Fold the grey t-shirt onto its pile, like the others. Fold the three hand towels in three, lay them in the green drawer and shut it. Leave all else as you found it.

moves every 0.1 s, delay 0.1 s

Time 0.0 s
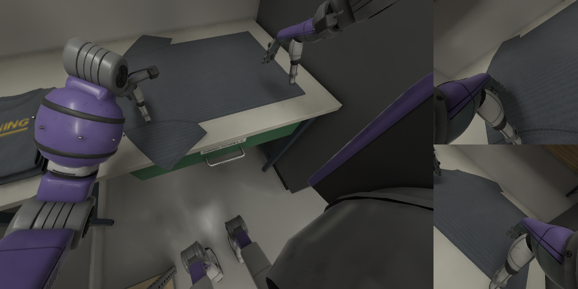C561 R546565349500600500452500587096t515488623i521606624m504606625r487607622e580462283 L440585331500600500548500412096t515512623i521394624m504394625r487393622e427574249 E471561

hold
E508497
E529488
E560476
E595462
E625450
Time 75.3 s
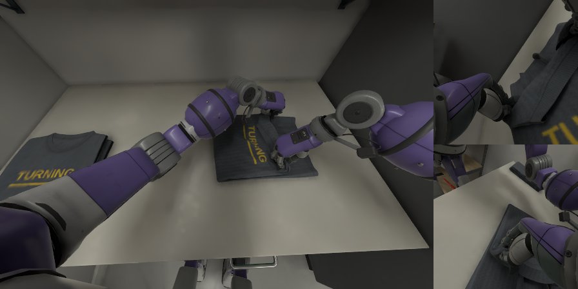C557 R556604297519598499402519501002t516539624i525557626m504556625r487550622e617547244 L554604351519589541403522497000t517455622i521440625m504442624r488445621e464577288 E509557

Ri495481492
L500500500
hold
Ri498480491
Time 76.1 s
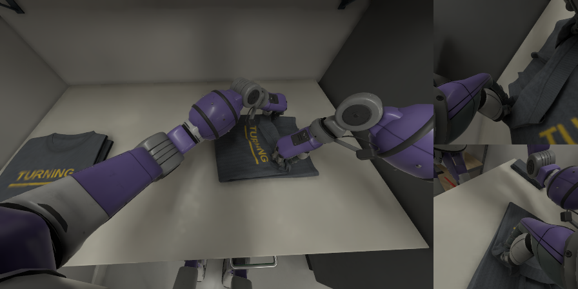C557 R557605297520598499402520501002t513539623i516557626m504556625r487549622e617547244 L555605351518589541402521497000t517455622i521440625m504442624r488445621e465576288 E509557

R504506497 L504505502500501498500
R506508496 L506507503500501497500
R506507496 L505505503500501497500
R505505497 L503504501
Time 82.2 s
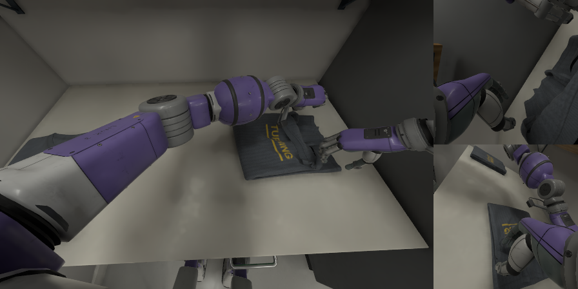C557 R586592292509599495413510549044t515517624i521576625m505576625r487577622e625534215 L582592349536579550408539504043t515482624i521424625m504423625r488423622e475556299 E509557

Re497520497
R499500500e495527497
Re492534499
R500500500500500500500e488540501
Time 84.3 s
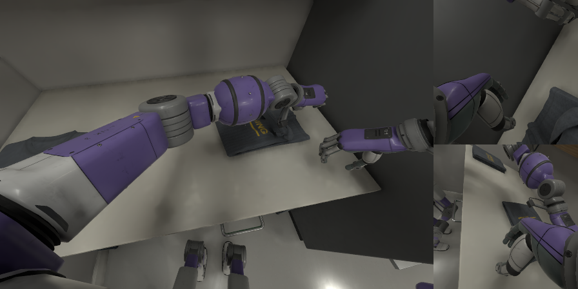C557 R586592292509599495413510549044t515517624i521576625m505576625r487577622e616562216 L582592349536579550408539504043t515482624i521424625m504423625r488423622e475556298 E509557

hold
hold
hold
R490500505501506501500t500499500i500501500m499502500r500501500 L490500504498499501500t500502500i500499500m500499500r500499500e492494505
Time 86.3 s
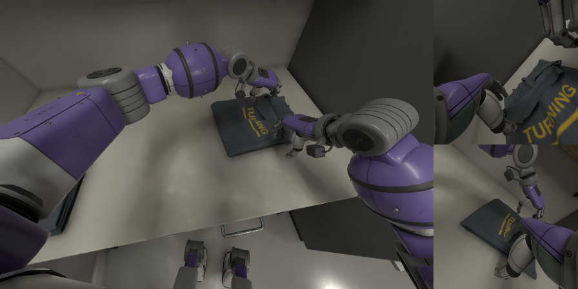C557 R549592307501600499473501596059t515510624i521584625m504584625r487584622e598581235 L544592362517594530403521487058t515490624i521416625m504416625r487416621e451546306 E509557

R474501509501516500500t500498500i500502500m500502500r500502500 L473501509493499503500t500502500i500498500r500498500
R475502509500516500500 L472502509493499504500m500499500
R476504509500515500500t500498500i500502500m500502500r500502500 L473503508494500504500t500502500i500498500m500498500r500498500
R476505508500515500500 L472504508494500504500
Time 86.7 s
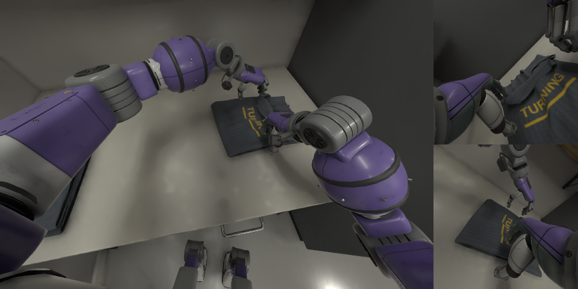C557 R539592311500600500495500600062t515508624i521586625m504585625r487586622e586586245 L533592365512597522402516484062t515492624i521415625m504415625r487414621e447545306 E509557

R475506508500515500500t500498500i500502500m500502500r500502500 L472506508493499504500t500502500i500498500r500498500
R474506509500516500500 L472506508493499503500
R474507509500516500500t500498500m500502500 L472507508493499503500t500502500i500498500m500498500r500498500
R475507508501515500500r500501500 L471508508493499504500e498495501
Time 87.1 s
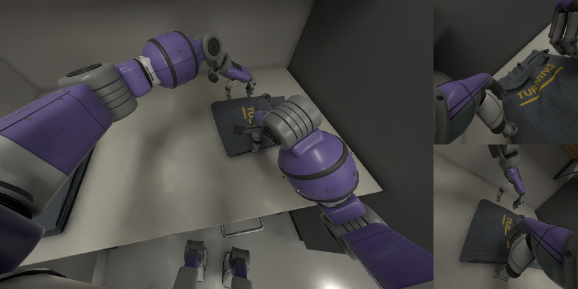C557 R529594314500600499517501599066t515507624i521588625m504587625r487588622e573590252 L521594368507599513402509483065t515493624i521413625m504413625r487412622e444545306 E509557

R475506508501514500500t500498500i500502500m500502500r500502500 L472507507494499504500t500502500
R475506509501513500500e436516490 L474506507494500504500r500499500
R479507506500513500500i500501500e430517481 L477506506494500503500
R485508502499511499500 L482505505496500502500
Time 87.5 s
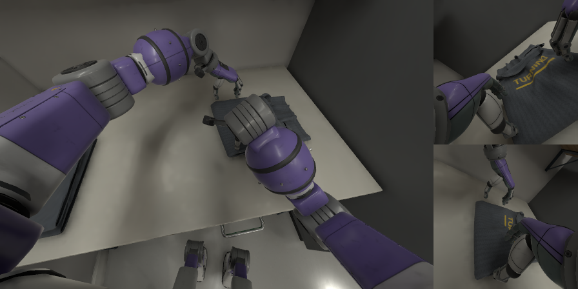C557 R519596318499600501537499593070t515505624i521589625m504589625r487590622e556593255 L509597371502600504402503481068t515495624i521411625m504411625r487411622e444544306 E509557

L490503502
R499501501
R501500500500500500500 L500500500
hold
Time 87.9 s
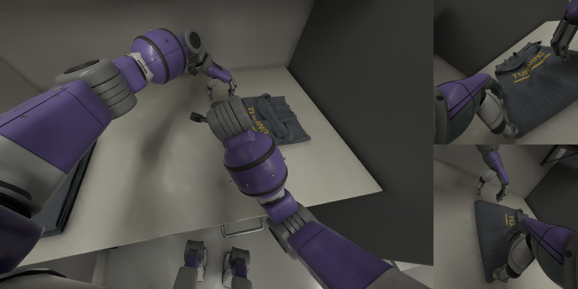C557 R515599319500600500546500589070t515504624i521589625m504589625r487590622e544595251 L505599372501600500402501481069t515495624i521411625m504411625r487410622e445544306 E509557

R502505502500501500500 L501505500
R507515506500502500500 L505515499500501500500
R510523508500503500500 L507523498500503500500
R510522507500503500500 L507522498500504500500
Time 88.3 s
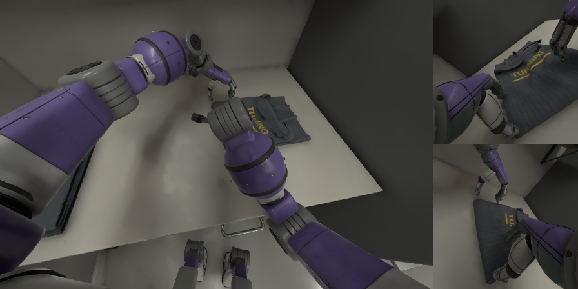C557 R516601320500600500547500588070t515504624i521589625m504589625r487590622e545595251 L505601372500600500402500482069t515495624i521411625m504411625r487410622e446545306 E509557

R507518505500503500500 L504518499500503501500
R503513503 L502513499
R500510501 L501510500
R500508499 L500508500
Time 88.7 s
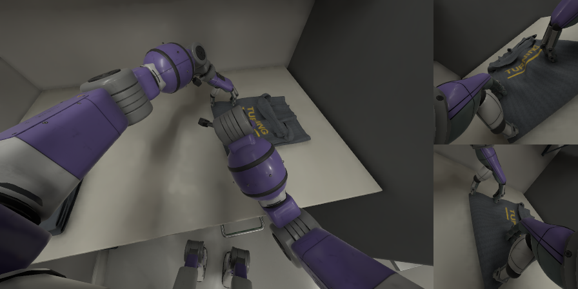C557 R519609322500600500550500586070t515504624i521589625m504589625r487590622e546597248 L507609371500600500401500486069t515495624i521411625m504411625r487410622e452548306 E509557

R500507499 L500507500
R500506500 L500506500500500500500i500499500m501499500
R500506500 L500506500
R500505500 Li499499500
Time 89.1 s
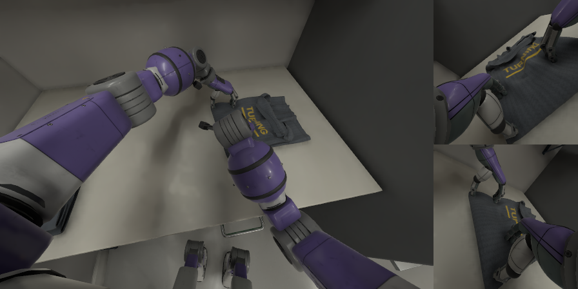C557 R519611322500600500550500586070t515504624i521589625m504590625r487590622e547597247 L507611371500600500401500486069t515495624i521411625m504411625r487410622e454549306 E509557

Rt501500500 L500505500
Rm500499501 Lt501500501
Lm500498501
Ri499500500
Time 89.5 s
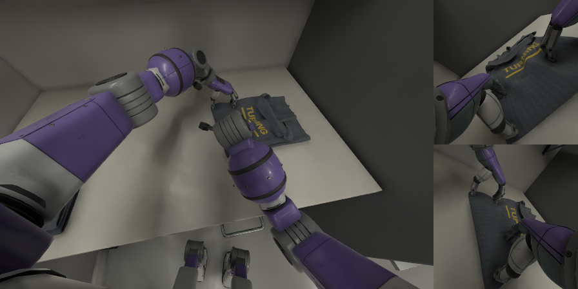C557 R519612322500600501550499586071t515504624i521589625m504590625r487590622e547597246 L508612371500600500401501486070t515496624i521411625m504411625r487410622e455549306 E509557

Ri499500501
hold
Rm501499501
Rt501500501i500499500
Lm500497501
Rt501501500i500502499m501498500r500499500 Lt501502500i500500501m500499501r500501500
R500505501t500502500i500498500m500497500r500497500 L501505500t500500499r500503500
R501505503t500508500i500496500r500495500 L502505500t500493500i500505500m500502500r500506500
R502504504t501521499i500489500m500493499r500494500 L504505501t501481499i500511499m500505499
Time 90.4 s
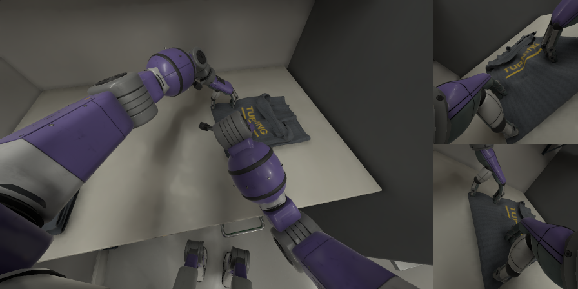C557 R519612323501600501550499586070t515505625i521589625m504589625r487589622e547597247 L508612371500600500401501486070t515497625i521411626m504412625r487411622e455549306 E509557

R503504505t502532496i499483499m500490499 L505505501t502469497i500518498m500509499r500505500
R503504505t502531494i499482498m500488499r500494500 L505504501t502468495i500520498m500511499r500506500
R502504504i500484498m500488499r500491500 L504504500t501479495i500517497m500512499r500510500
R502504503t500507498i500491499r500493500 L503504500t500493498i500511498m500511499r500513500
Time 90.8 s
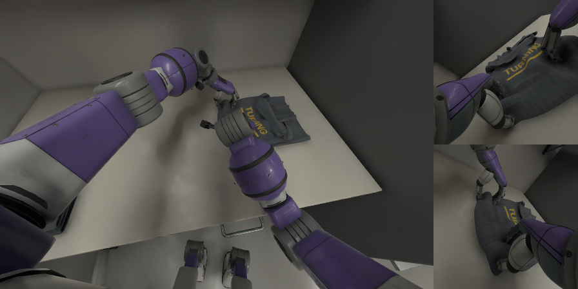C557 R520612324500600501550499586032t516531622i520576625m504580624r487583622e547597247 L510612372501600500401501486033t516471623i521425625m504421624r487418621e458548305 E509557

R502503503t499493502i500498500m500497500r500495500 L502503500t499502501i500507500m500508501r500511500
R502503503t498481504i500506501m500503501r500501500 L502503501t499504502i500504501m500504501
R502503503t499484504i500505502m500501502r500498500 L503503501t499506502i500500501m500501501r500501500
R502503503t499484503i501507502m500503502r500499500 L503504500t499511502i500494501m500496501r500494500
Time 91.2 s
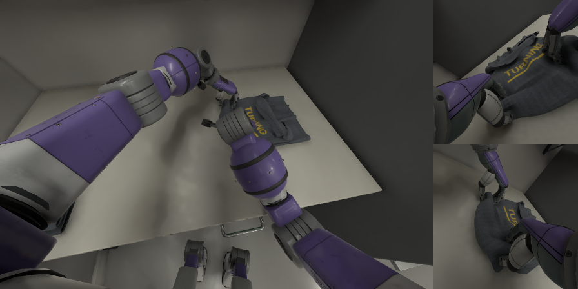C557 R521612326500600500550499586025t516531622i521569624m504573624r487576622e547597248 L511612372500600500401501486022t516469622i521433625m504430624r487432622e461548305 E509557

R502504504t500492501i501504501r500499500 L503504500t499507501i500495501m500498501r500496500
R502504504t500501500i501500500m500501500r500495500 L503504500t499507501i500494501m500497501r500497500
R502504503t500508499i500497500m500499500r500493500 L504504500t500501501i500497501r500501500
R502504503t501515498i500494499m500497500 L503504501t500497500i500499500m500499500r500505500
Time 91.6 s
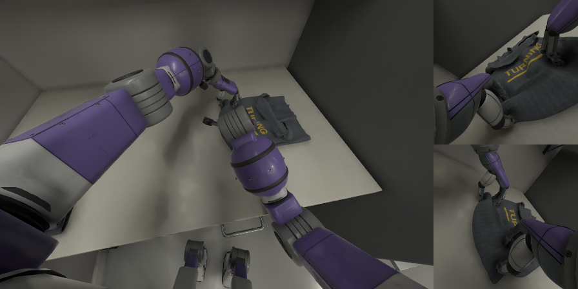C557 R522612327500600500550499586039t515519624i521571625m504574625r487574622e548596249 L513612372500600500401500486033t515478624i521431625m504429625r487427622e464547305 E509557

R502504503t502522495i500491498m500496499 L503503501t501491499i500502500m500501500r500507500e523493497
R502504503t503527491i499486496m500493498r500497500 L503503500t501484497i500506499m500503500e515496498
R502504503t502521493m500494499r500497500 L503503499t502479494i500509498m500505499e498502500
R501503502t501516494i499488497m500494499r500497500 L502504498t502473490i499514496m500507498r500502500e496503501
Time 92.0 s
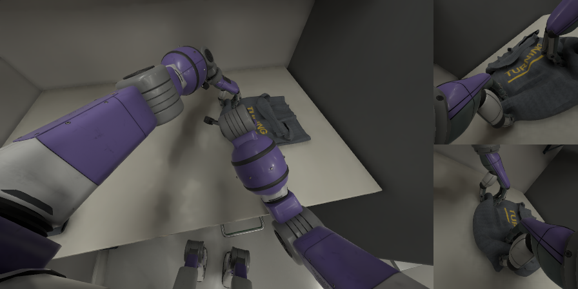C557 R522612328500600500550499586013t516538621i521564624m504568623r487568622e548596249 L514612372500600500401500486025t515473624i521434625m504431624r487434622e470545305 E509557

R501503502t501513495r500496500 L502504499t502478492m500506499r500503500e509499498
R502503502t502516493i500487496m500495499r500496500 Lt502479492i499514496m500506499e515497497
Ri500487496r500496500 L500504499i500514496m501506499
Rt502515495i500488497m500496500 Lt503479491i500515496m501507499r500502500
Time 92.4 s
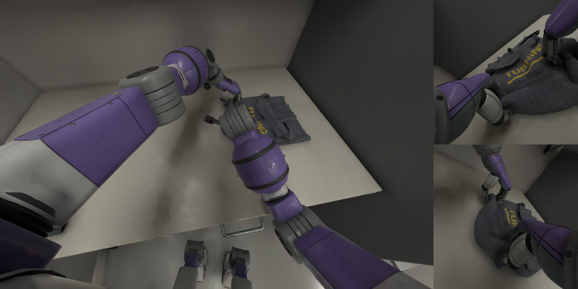C557 R522612329500600500550499586008t516540621i520562624m504564623r487565622e548596250 L515612372500600500401500486013t515464622i520437624m504435624r487437621e471545304 E509557

R501503501t501513495i500489497r500497500 Lt502480492i500514496r500502500
Rt501512496i500490497r500496500 Lt502482493r500502500e498500500
Rt501510497i500491498 Lt502483494i499512497r500502500
Rt500507498i500493498m500499500r501496499 Lt501485495i499511497m500505499r500502500
